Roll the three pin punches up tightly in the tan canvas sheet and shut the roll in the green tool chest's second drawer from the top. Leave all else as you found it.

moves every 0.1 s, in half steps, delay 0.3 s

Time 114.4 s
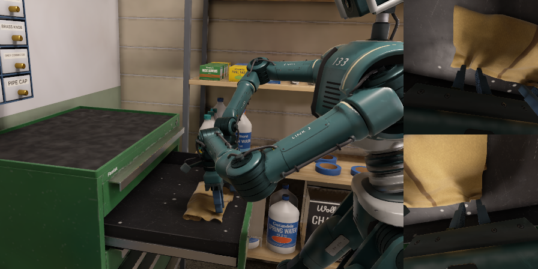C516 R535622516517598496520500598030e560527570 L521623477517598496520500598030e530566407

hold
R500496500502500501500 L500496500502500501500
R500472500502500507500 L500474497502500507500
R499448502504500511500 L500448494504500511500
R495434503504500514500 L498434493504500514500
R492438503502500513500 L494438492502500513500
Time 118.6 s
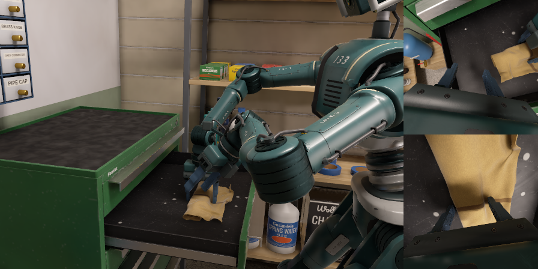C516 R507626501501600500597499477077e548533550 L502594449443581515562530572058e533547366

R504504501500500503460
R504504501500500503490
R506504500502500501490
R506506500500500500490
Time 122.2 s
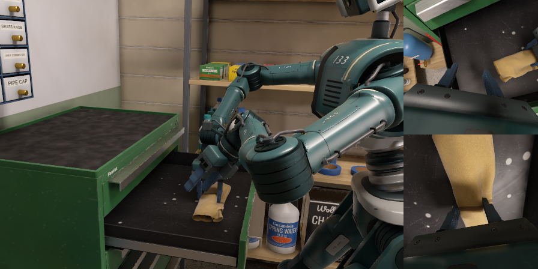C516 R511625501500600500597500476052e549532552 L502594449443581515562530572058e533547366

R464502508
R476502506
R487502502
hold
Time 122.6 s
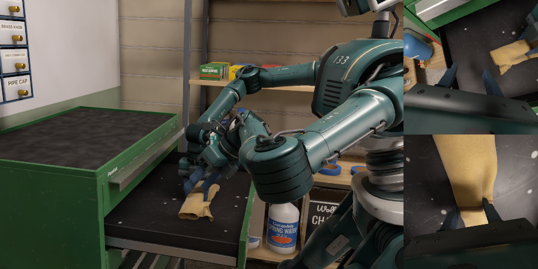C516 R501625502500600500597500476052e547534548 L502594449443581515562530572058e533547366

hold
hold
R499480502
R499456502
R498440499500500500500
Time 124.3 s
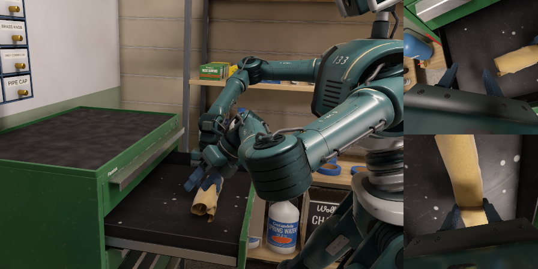C516 R515618500500600500597500476052e549527554 L502593448443581515562530572058e533546366

R525518493
R518512495
R510508498
hold
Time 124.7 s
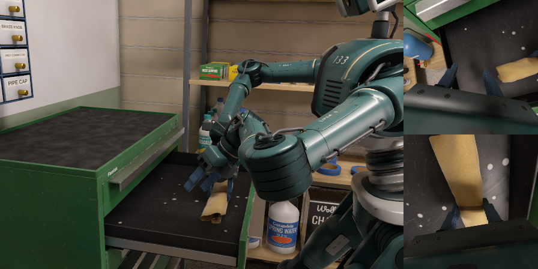C516 R522624498500600500597500476051e550529554 L502594449443581515562530572058e533546366

R504504501
hold
hold
hold
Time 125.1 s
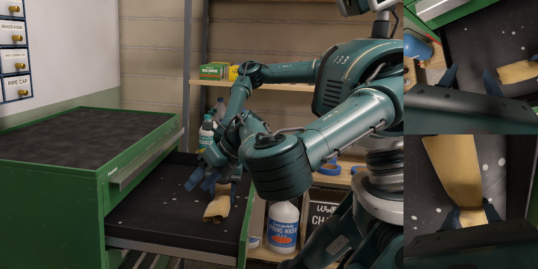C516 R524625497499600500597501476051e550530555 L502594448443581515562530572058e533546366

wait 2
R503504503501500498519
R503500503
R502498501
R499494502
R497484500
R497470500 L498500496497502503500
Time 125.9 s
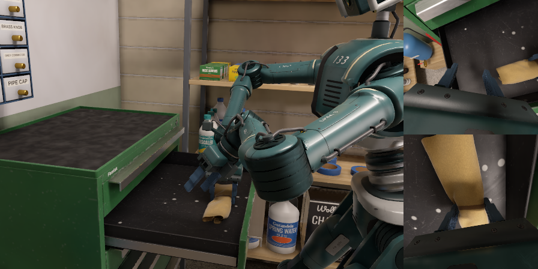C516 R524625498500600500597500476066e550530555 L502594449443581515562530572058e533546366

R496450502 L494496476491514519500
R495434503 L490492457487526536500
R489422506 L489492445484532545500
R482414514500498500500 L491490444483534546500
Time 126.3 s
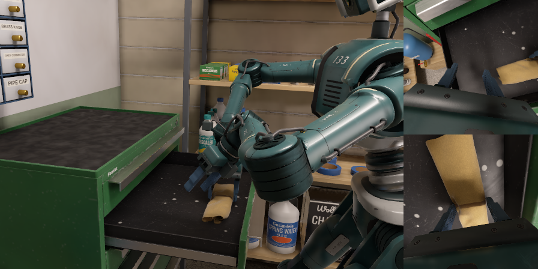C516 R524621498500600500597500476070e550526556 L501593448441580515563533571058e534546364

R472410529 L492490445480534547500
R461412541500498500500e523448525 L497490446480532547500
R455414548501498498500 L506494444482532548500
R454414550501496498500 L517500441480530549500
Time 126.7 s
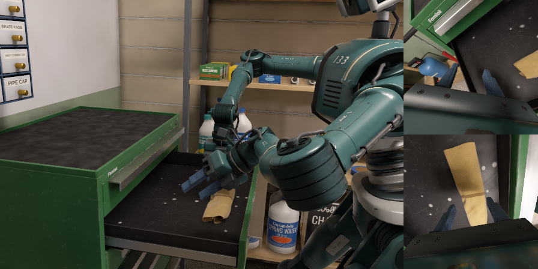C516 R521603500500600500597500477070e553516561 L499592436423560522562561550058e545543350

R455414551 L544510435479526548500
R458420548500498500500 L569520433477522547500
R472448532 L586526432477520547500
L592530437480518547500
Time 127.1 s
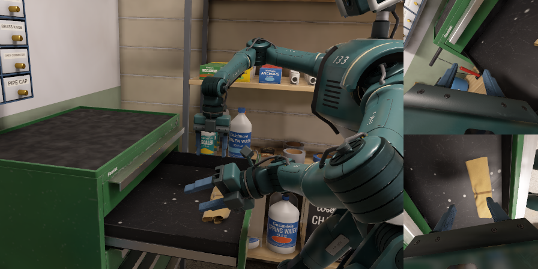C516 R512585510500600500598500479070e558507565 L502591424413536533545586526058e560539338

L598540453483518544500e514522499
L599550475487518539500e494550516
L590564516493518529500e478580534
L574572543500518516500
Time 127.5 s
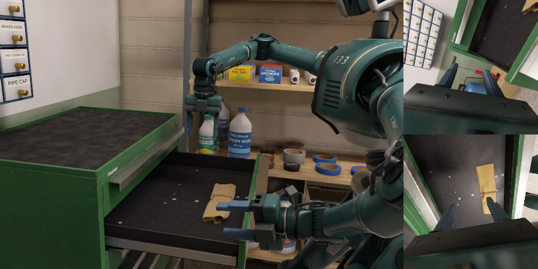C516 R507576515500600500598500480070e559505566 L521598410410513541517598505058e569539334

L542548540
hold
L500502503500500500500
hold
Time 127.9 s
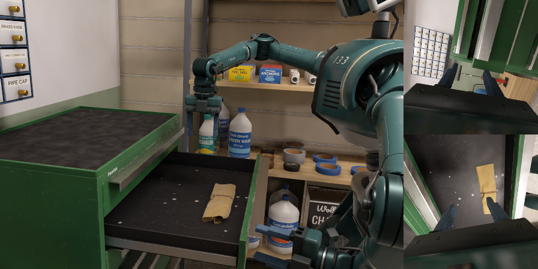C516 R507576515500600500598500480070e559505566 L539611414415500552500600500058e566555341

hold
L499500526
L500500551
L502500558
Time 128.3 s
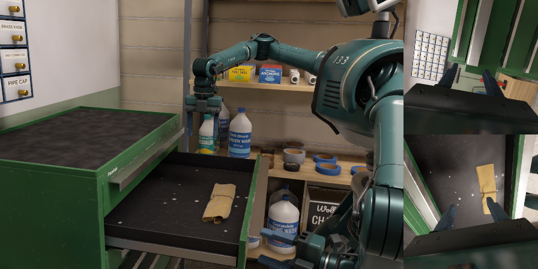C516 R507576515500600500598500480070e559505566 L539612415415500552500600500058e566555342

L503500554
L503500548
L504500544e488526526
L503500527
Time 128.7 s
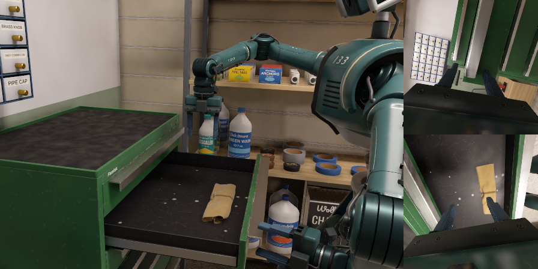C516 R507576515500600500598500480070e559505566 L539612424415500552500600500058e564562346

L499500510
hold
hold
L500500500500498500460
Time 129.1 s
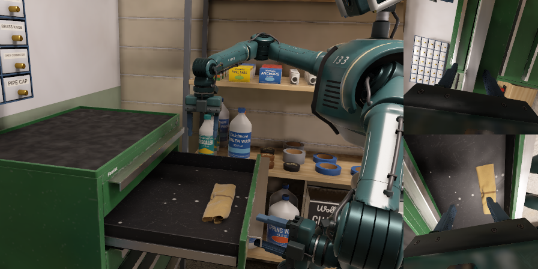C516 R507576515500600500598500480070e559505566 L540612432415500552500600500058e562565350

L500500500500498500460
L500500500500500500460
L500500500500500500460
L500500500500500500465
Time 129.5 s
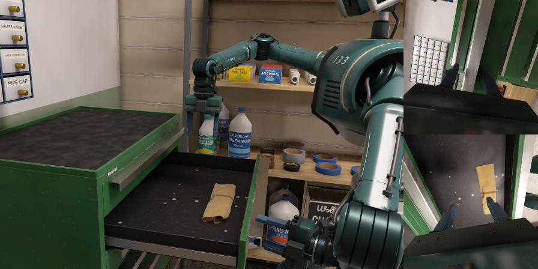C516 R507576515500600500598500480070e559505566 L540612432414500552500600500044e562566350

hold
hold
hold
hold
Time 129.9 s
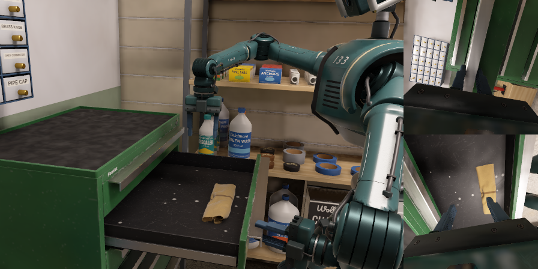C516 R507576515500600500598500480070e559505566 L540612432414500552500600500024e562566350

hold
L479498506500502500500
L455500511
L425500519
L409500524
L401500525e464488516
L402500526e462488519
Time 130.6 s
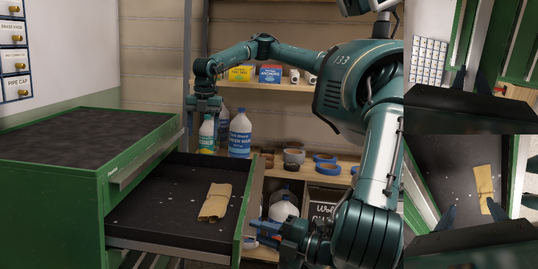C516 R507576515500600500598500480070e559505566 L532612434415500552500600500024e560564350

L402500526e465492522
L402500526e467494522
L402500526e468494525
L405500526e468496528
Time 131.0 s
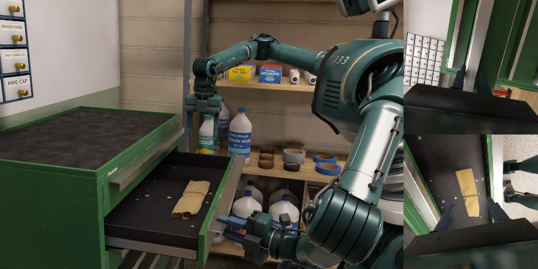C516 R507576515500600500598500480070e559505566 L511612438415500552500600500024e552562354

L405500526e468496530
L405500526e470498535
L404500527500500500500e468498539
L404500527
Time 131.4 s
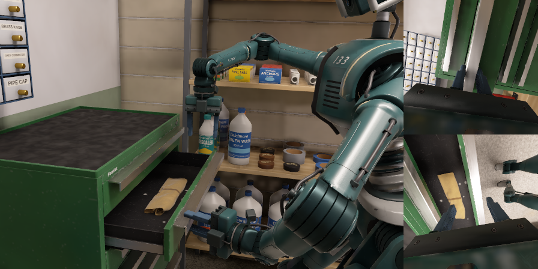C516 R507576515500600500598500480070e559506566 L491612443415500552500600500023e546561360

L407500527500500500500
L411500526
L428500522
L447500518
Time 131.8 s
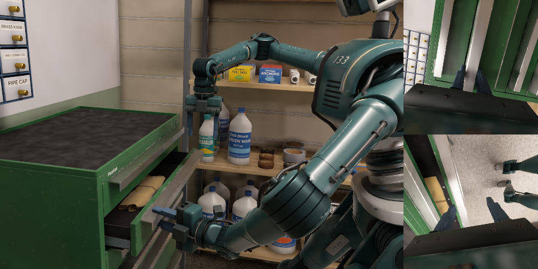C516 R507576515500600500598500480070e559505566 L470612448415500552500600500023e539561368

L461500514
L467500511e486496525
L481500507
L496500505
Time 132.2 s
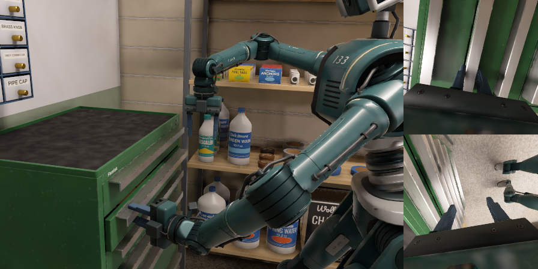C516 R507576515500600500598500480070e559505566 L457612451415500553500600500023e535562376

hold
hold
R499500502500500500539 L495500503500500500540
L495500503500500500540
L496502502500500500540
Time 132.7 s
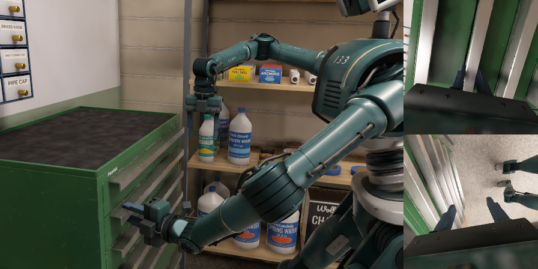C516 R507576515500600500598500480070e559505566 L455612451415500553500600500024e534562377

L503502497498500499540
L503502497500500500540
L501500498500500500540
L502502501500500500540
